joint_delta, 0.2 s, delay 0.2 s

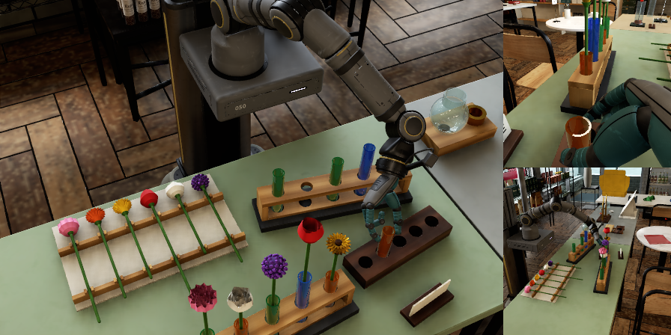R joints -5 55 24 78 90 -64 -3, 655 71 94, 70 0 -72, 1 -100 0, 20, tips 13 17 105, 13 62 105, 5 37 62. Torso joints 492. Base. Camera 1194 -455 1102, -60 26 -75, 40 92 0

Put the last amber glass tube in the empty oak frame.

R500499500501500500501491t500507500i500496500m500500500 B500500500
